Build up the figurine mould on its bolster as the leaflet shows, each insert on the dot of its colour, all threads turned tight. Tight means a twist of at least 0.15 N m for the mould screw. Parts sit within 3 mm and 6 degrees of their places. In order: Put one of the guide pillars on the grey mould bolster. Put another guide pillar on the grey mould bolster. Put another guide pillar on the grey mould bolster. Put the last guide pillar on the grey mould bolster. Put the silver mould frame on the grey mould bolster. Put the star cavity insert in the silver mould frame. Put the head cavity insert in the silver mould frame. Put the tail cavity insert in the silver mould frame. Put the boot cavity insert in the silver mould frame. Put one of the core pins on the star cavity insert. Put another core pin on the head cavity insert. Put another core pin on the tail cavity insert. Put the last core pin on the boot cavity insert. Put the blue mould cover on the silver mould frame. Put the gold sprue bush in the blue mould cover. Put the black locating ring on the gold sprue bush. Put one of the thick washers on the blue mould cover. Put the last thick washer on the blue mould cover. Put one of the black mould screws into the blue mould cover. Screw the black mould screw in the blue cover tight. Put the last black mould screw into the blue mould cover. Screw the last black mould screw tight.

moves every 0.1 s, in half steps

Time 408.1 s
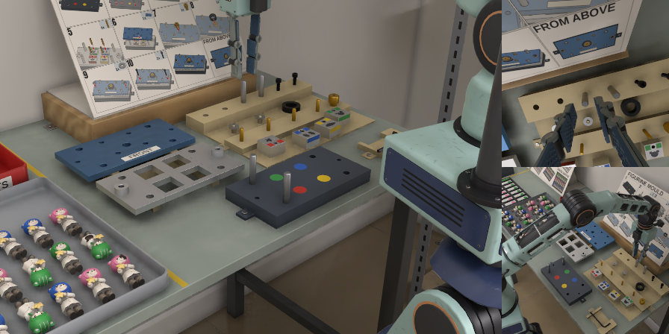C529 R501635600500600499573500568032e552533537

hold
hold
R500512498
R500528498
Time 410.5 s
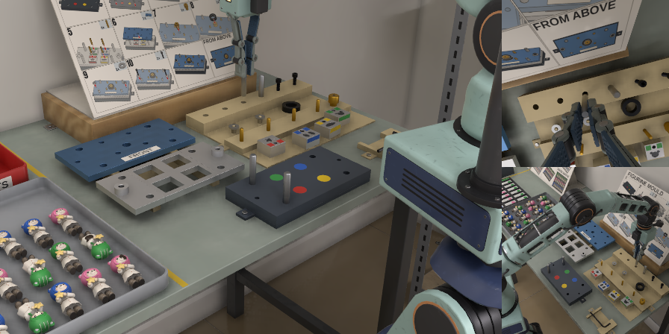C529 R501634599500600500573500568011e552532536

R533466445
R547480422
R556494410
R556502406
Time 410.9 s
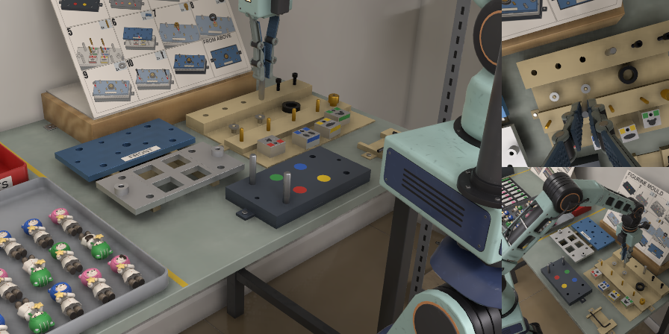C529 R510631584500600501573500568011e559514527

R556502406
R558502405
R558502405
R558504405
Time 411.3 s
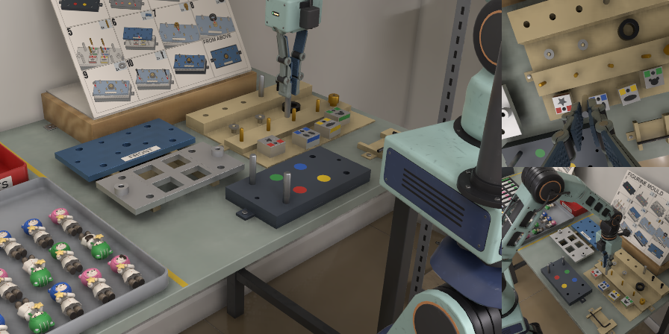C529 R524631561500600501573500568011e566501515

R558504407
R556502406
R556502404
R556502404
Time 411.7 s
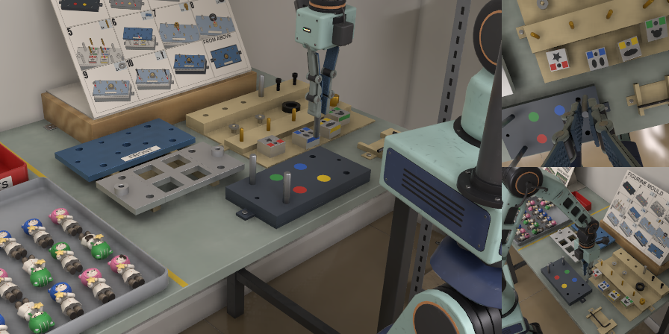C529 R537632540500600501573500568011e573493503

R556502408
R551504416
R542508431
R526516458
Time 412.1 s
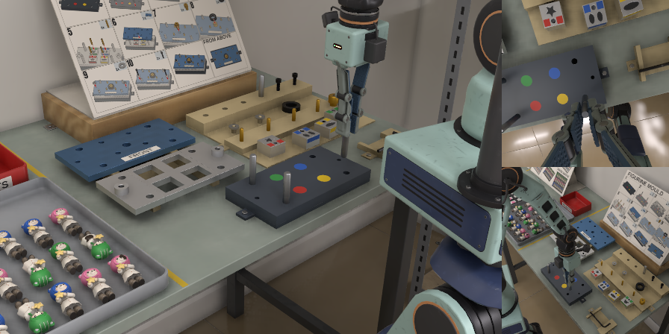C529 R548633523500600500573500568011e578487493

R512522481
R503518494
hold
hold
